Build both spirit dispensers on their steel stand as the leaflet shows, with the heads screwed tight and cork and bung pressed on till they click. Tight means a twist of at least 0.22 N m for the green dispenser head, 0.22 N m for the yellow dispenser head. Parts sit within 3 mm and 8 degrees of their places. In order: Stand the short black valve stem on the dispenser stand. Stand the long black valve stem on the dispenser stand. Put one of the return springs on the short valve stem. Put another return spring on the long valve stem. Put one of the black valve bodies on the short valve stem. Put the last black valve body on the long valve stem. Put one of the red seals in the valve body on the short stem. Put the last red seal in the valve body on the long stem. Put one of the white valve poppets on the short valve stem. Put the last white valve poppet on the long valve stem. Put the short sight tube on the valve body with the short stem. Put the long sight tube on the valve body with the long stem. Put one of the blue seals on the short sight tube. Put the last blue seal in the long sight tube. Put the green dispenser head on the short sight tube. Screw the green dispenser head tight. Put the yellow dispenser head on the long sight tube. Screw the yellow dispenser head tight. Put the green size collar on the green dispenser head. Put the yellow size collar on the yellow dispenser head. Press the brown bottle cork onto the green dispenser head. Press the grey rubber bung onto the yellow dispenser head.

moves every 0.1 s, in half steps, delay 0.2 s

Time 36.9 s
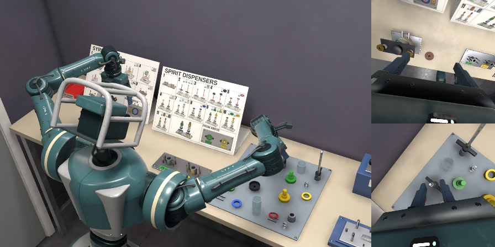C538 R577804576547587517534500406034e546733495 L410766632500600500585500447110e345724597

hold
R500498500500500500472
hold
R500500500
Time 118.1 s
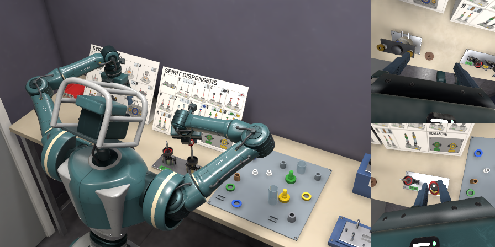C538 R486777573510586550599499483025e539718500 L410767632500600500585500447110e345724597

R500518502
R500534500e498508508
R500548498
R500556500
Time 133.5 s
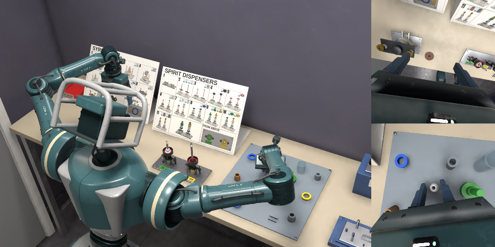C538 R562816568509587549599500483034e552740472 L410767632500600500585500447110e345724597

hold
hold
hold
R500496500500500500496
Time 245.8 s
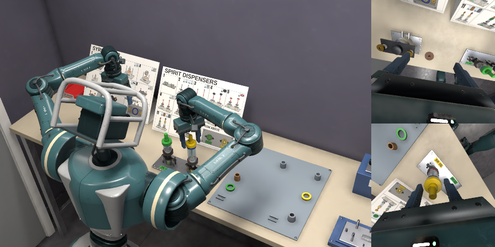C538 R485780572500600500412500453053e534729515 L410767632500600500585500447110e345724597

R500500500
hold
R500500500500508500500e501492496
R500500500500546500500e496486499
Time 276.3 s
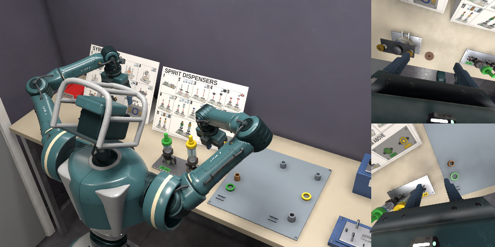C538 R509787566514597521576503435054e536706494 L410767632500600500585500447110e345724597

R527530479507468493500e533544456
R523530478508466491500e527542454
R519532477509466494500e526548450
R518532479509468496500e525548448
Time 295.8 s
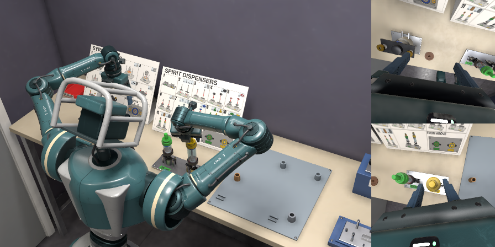C538 R485773571509587548598499483048e538712498 L410767632500600500585500447110e345724597

R539546447500500500497
R558568456500500502500e539548436
R568572465
R578568479
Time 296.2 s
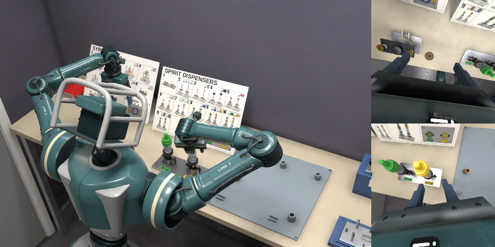C538 R491778558509587549599499483045e543715487 L410767632500600500585500447110e345724597

R585566492
R588566507500500500500
R584566517500500500497
R581566522e505528485
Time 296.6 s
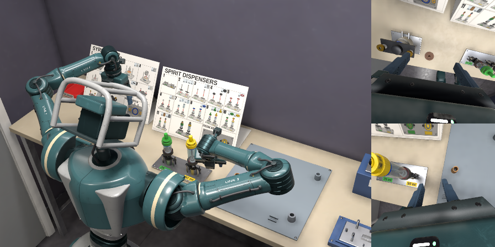C538 R509793554509587549598500483045e550728472 L410767632500600500585500447110e345724597

R577562525e502518498
R559548520
R536530511
R517512505502500498500
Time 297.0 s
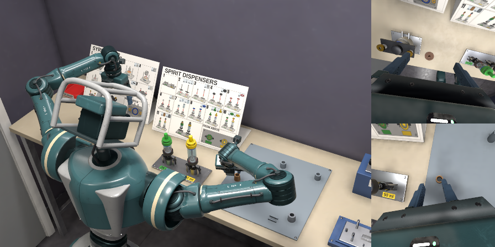C538 R526807559508587549599500483042e551735467 L410767632500600500585500447110e345724597

hold
R500500500500500500500
hold
R500500502
hold
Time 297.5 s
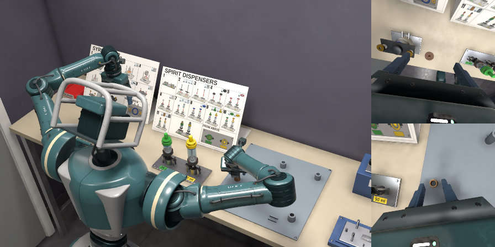C538 R529810560509587549599500483042e551737467 L410767632500600500585500447110e345724597

R500506508
R502512513
R502518513
R500524510
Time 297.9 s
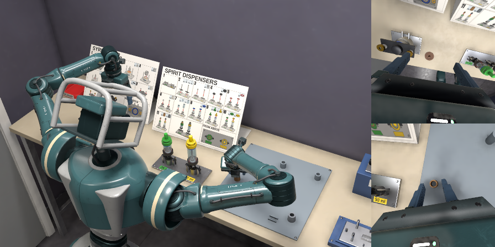C538 R529810561509587549599500483042e552737469 L410767632500600500585500447110e345724597

R499524504
R500518500
R500510500
hold
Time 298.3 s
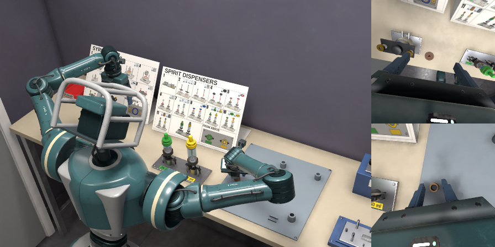C538 R529815563509587549599500483042e552739472 L410767632500600500585500447110e345724597

hold
R500500500500500500478
hold
hold
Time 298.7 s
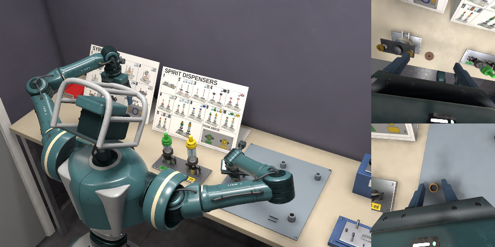C538 R529816563509587549599500483042e552739472 L410767632500600500585500447110e345724597

hold
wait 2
R500498500500500500497
R500484500500500500497
R494468499500500500497
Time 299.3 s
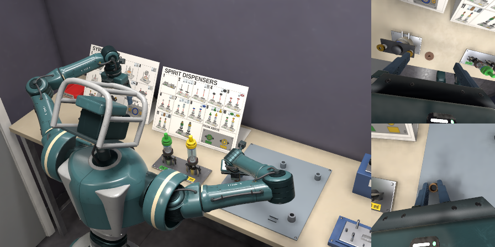C538 R529816563509587549599500483022e552739472 L410767632500600500585500447110e345724597

R473452493e497476493
R450442486
R432438482
R420438480
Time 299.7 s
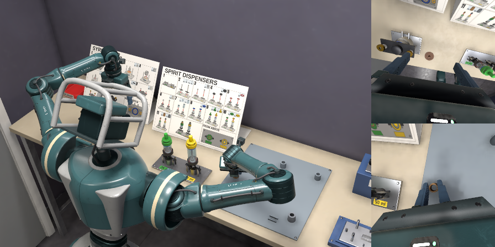C538 R527810563509587549599500483022e551737471 L410767632500600500585500447110e345724597

R417440477
R414442479e490458531
R411446484e485452546
R408452490e477452563
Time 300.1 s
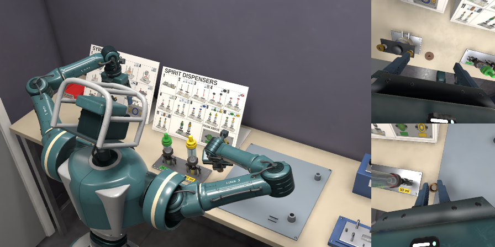C538 R510796558509587549599500483022e550731473 L410767632500600500585500447110e345724597

R404466501e467454585
R401480515e453456603
R402486531e442462609
R409482547e435470601
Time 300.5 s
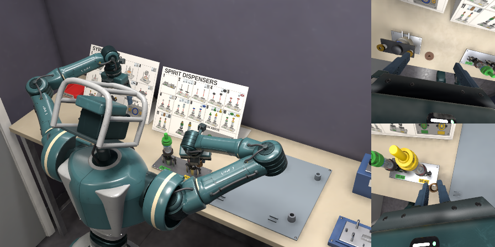C538 R490786556509587549599500483022e545720487 L410767632499600500585500447110e345724597

R422472562e436474585
R435462571e440478568
R446458575502500500500e442482554
R453458574
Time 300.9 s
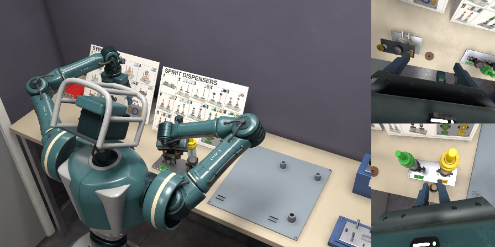C538 R470782566509587549599500483022e531713509 L410767632500600500585500447110e345724597

R464466556
R477478534
R491490516
hold
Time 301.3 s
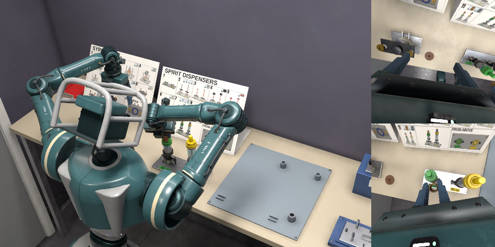C538 R460773580509587549598500483022e520710519 L410767632500600500585500447110e345724597

hold
R500500500
R502500502
R503500515
R507502526
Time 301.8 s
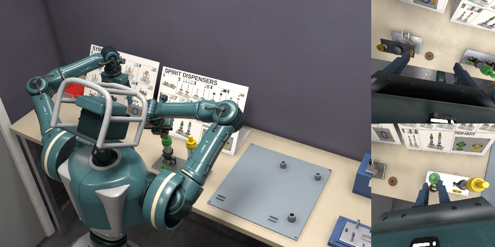C538 R458772583509587549599500483022e519709520 L410767632500600500585500447110e345724597

R506504530
R505506527498500500500
R504504519
R502504509
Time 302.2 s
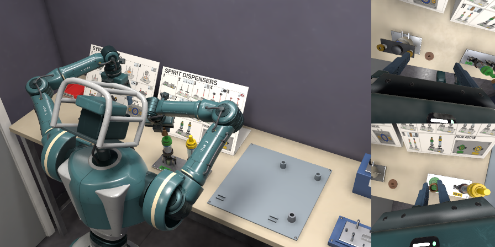C538 R459772587508587549599500483022e519711522 L410767632500600500585500447110e345724597

R502506502
R500508500
R500510500
R500514500
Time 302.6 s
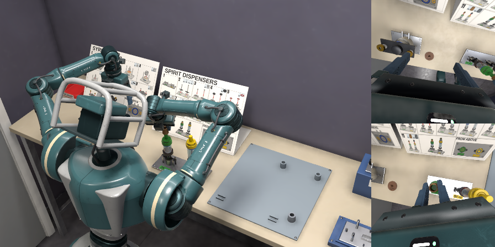C538 R460773590509587549599500483022e518712523 L410767632500600500585500447110e345724597

R500518500
R500518500
R500514500
R500510500
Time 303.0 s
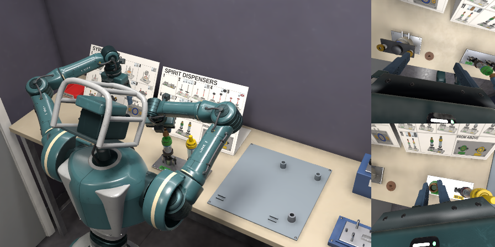C538 R460776590509587549599500483022e518714524 L410767632500600500585500447110e345724597

R500508500
R500508500
R500506500
hold
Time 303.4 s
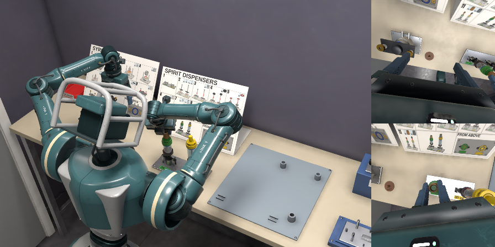C538 R460779590509587549599500483022e518715525 L410767632500600500585500447110e345724597

hold
R500500500500500500490
R500500500500500500490
R500500500500500500490
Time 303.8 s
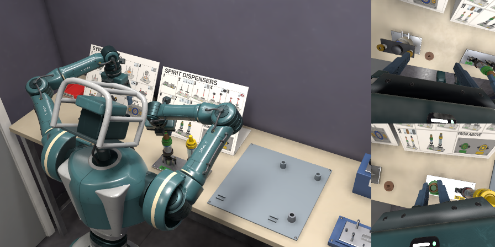C538 R460780590509587549599500483022e518715525 L410767632500600500585500447110e345724597

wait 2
R500504500
R500510500
R500516500
R500520498
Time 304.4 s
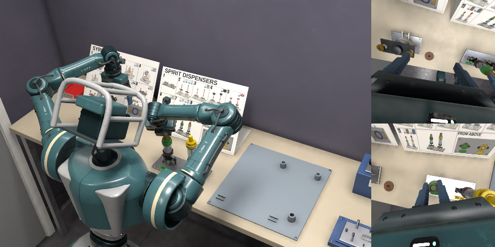C538 R460780590509587549599500483021e518715525 L410767632500600500585500447110e345724597

R500526498
R502530500
R502530500e497506505
hold
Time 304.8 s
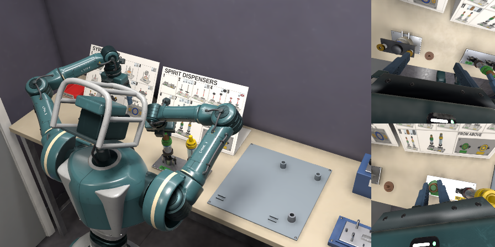C538 R460781590509586551598500483021e518716525 L410766632500600500585500447110e345724597

hold
R500516500
R500506500
R500496500
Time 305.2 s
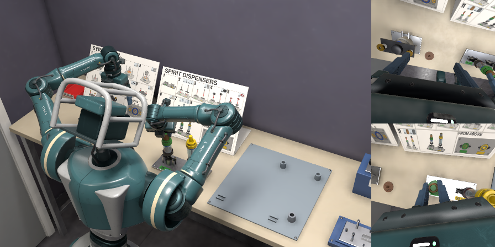C538 R460781590509586550598500483022e518715525 L410767632500600500585500447110e345724597

R500490500
hold
hold
R500498500
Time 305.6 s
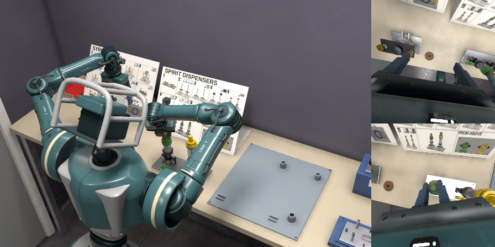C538 R460780590509587549599500483022e518715525 L410767632500600500585500447110e345724597

hold
R500500500
R500504500
R500510500
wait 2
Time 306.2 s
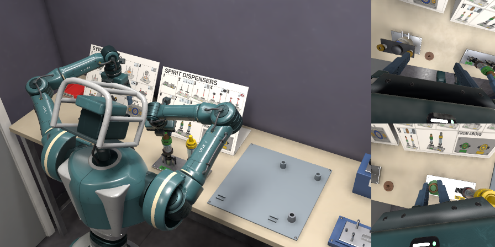C538 R460781590509587549599500483022e518715525 L410767632500600500585500447110e345724597

hold
R500500500500500500514
hold
hold
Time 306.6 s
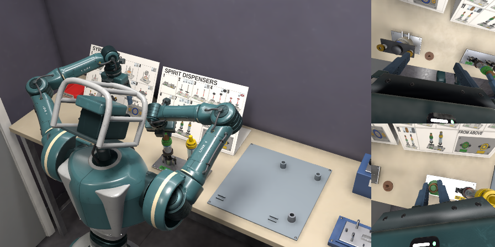C538 R460781590509587549599500483022e518715525 L410767632500600500585500447110e345724597

hold
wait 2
R500486492
R498472479
R494462458
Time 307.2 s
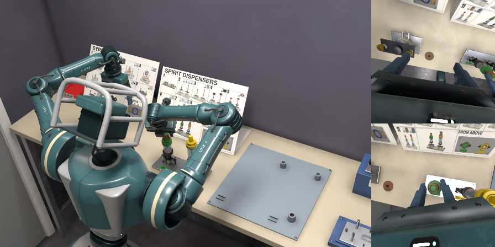C538 R460781590509587549599500483036e518715525 L410767632500600500585500447110e345724597

R491454443
R497440455
R507432473
R534450472
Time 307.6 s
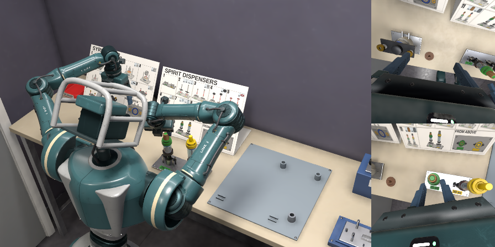C538 R459773582509587549599500483036e520710520 L410767632500600500585500447110e345724597

R563476462500500500503e551494437
R579492451
R586498446
R591500445
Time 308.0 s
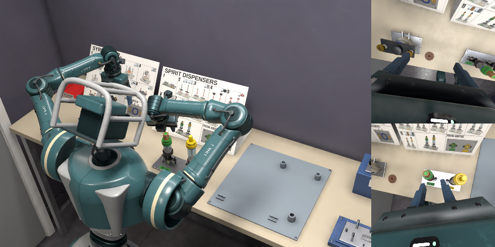C538 R466763574509587549599500483039e526706510 L410767632500600500585500447110e345724597

R591502445
R589502444e552536394
R589502444498500500503e540538390
R589500444
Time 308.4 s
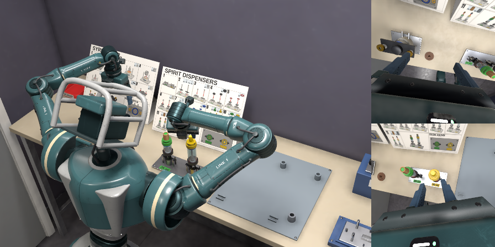C538 R485762562508586550599500483039e541713489 L410767632500600500585500447110e345724597

R591500445
R591500445
R591502445
R589504444
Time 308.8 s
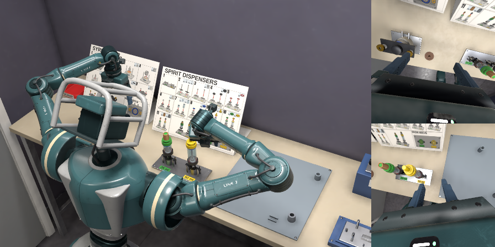C538 R505762550508587549599500483042e548723465 L410767632500600500585500447110e345724597

R588506446500500500503
R588516446
R588528448
R584540449
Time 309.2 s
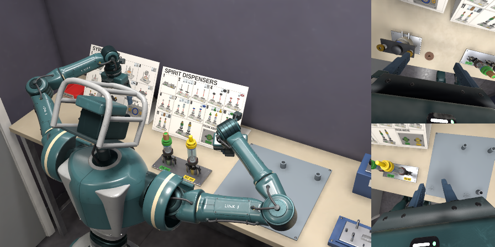C538 R525763537508587549599500484042e547737443 L410767632500600500585500447110e345724597

R577550452
R570562457
R565572460e467536459
R561576461
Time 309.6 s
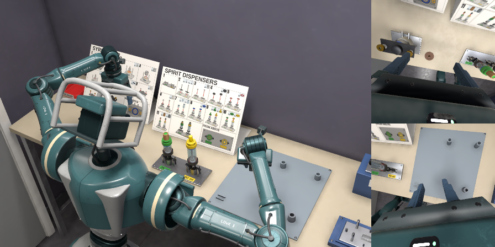C538 R543771526508587549599500484045e540748427 L410767632500600500585500447110e345724597

R560578463
R558580463
R558580463
R556578464e486512487
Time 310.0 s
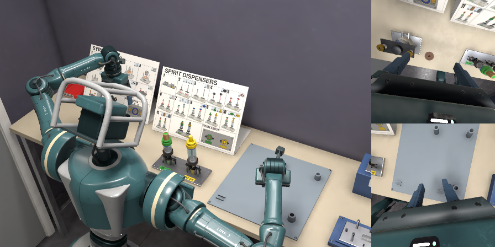C538 R557788517508587549599500484045e533754419 L410767632500600500585500447110e345724597

R552574465
R540554475
R526536483
R514516493
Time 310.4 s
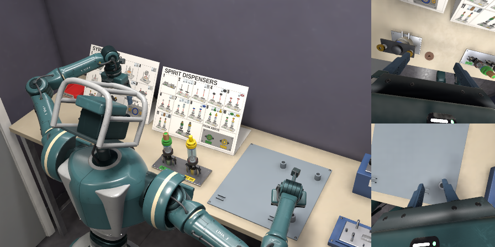C538 R570805510508586550599500483045e530756416 L410767632500600500585500447110e345724597

hold
hold
hold
hold
R501506506
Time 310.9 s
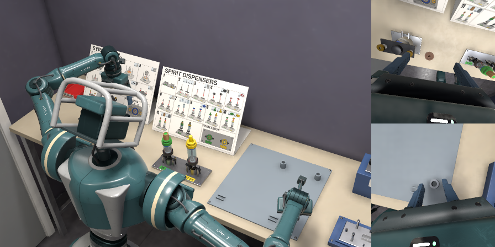C538 R574810507509587549599500483045e530756416 L410767632500600500585500447110e345724597

R504512511
R504520511
R503524507
R502522502
R500518500
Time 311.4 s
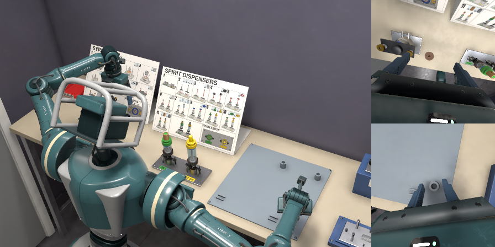C538 R574812509509587549599500483045e532755417 L410767632500600500585500447110e345724597

R500510500
hold
hold
R498500500500500500478
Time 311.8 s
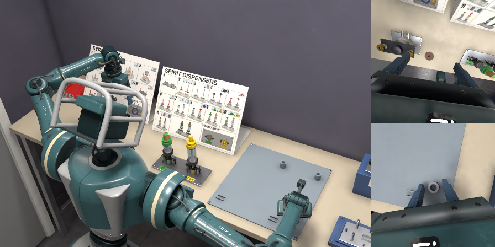C538 R574816510509586549599500483045e533754418 L410767632500600500585500447110e345724597

hold
R500500500
hold
hold
hold
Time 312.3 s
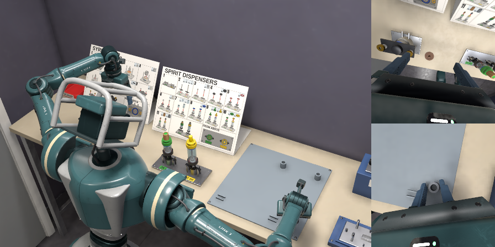C538 R574816510509586549599500483027e533754418 L410767632500600500585500447110e345724597

R500498500
R500484500
R495468503
R474456517
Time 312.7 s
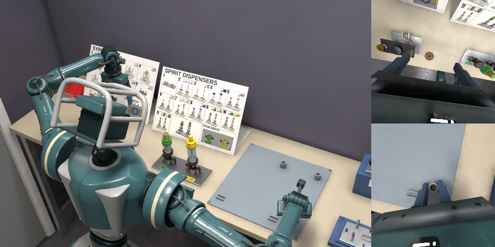C538 R574816510509587549599500483024e533754418 L410767632500600500585500447110e345724597

R451452533e502502502
R432454544e507502507
R423456550
R420458551
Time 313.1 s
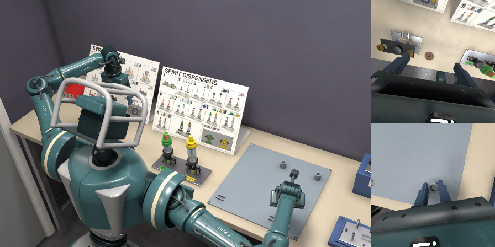C538 R567806514509587549599500483024e532754418 L410767632500600500585500447110e345724597

R418458551
R418456551
R418458551
R418458551
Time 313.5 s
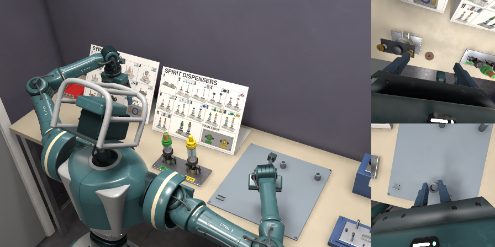C538 R549797526509587549599499483024e536752422 L410767632500600500585500447110e345724597

R418458551
R420456551e533454580
R420456553e529440587
R418458551e522438594
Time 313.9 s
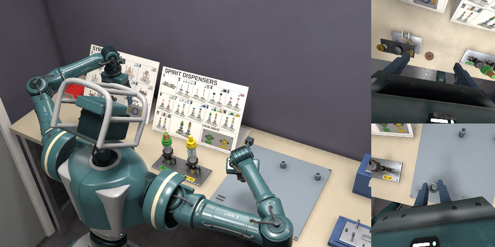C538 R531787537509587549599500483024e544745435 L410767632499600500585500447110e346724597

R418458551
R420458551
R420458551
R418458551e482436602
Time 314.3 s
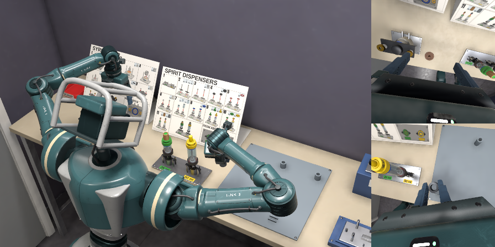C538 R513778548509587549599499483024e550732456 L410767632499600500585500447110e345724597

R418456551e470434598
R420458551e463442593
R427462549
R446470536
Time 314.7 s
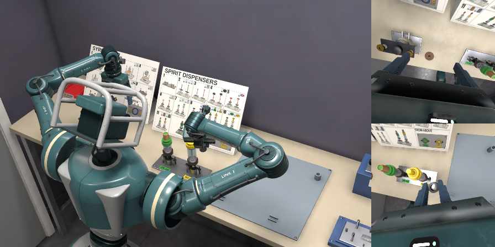C538 R495768560509587549599500483024e546718479 L410767632499600500585500447110e345724597

R465480522
R484490509
R495498503
hold
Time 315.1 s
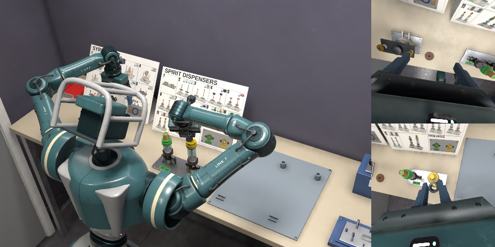C538 R484763567509587549599500483024e539710493 L410767632499600500585500447110e345724597

hold
R504500513
R507502528
R506504532500500498500
R507504528
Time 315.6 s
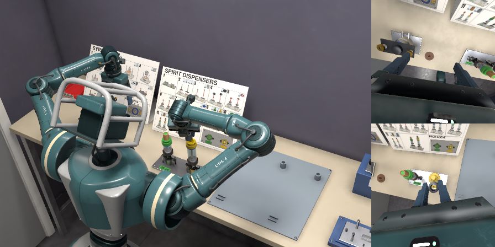C538 R484763568508587549599500483024e539710494 L410767632500600500585500447110e345724597

R505504517
R502506509
R502508502
R500510500
